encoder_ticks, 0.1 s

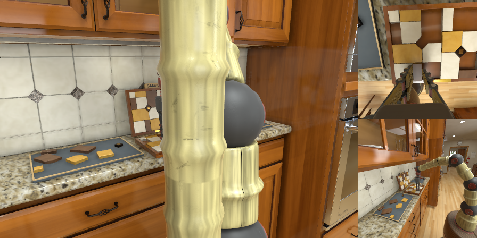R joints 39 6 22 83 0 68 -19, 478 -355 49, 0 0 -100, -34 -94 0, 26. Torso joints 28. Base. Camera -121 322 351, 61 -76 -23, -78 -63 -2
2486,2117,2302,2997,2048,2817,1834,26,28,0,0,2048

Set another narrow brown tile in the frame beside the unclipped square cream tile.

2486,2118,2304,2998,2048,2813,1834,21,28,0,0,2048
